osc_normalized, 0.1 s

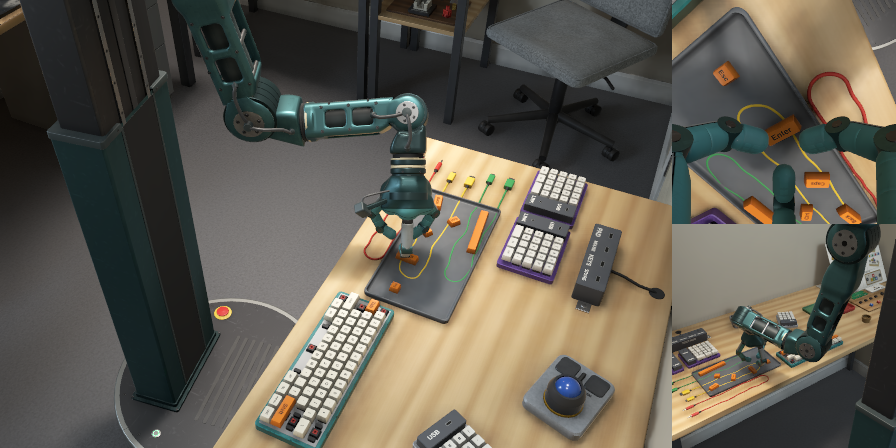R 433 6 852, 0 -1 -100, -30 95 -1, 28, tips 0 -22 137, 19 11 137, -19 11 137. Base. Camera 602 -924 1784, -22 69 -69, 95 30 0

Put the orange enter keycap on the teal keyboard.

[0.002, 0.007, -0.002, 0.000, 0.000, 0.000, 0.61, 0.000, 0.000, 0.000, 0.000, 0.000, 0.000, 0.000, 0.000, 0.000, 0.000, 0.000, 0.000]
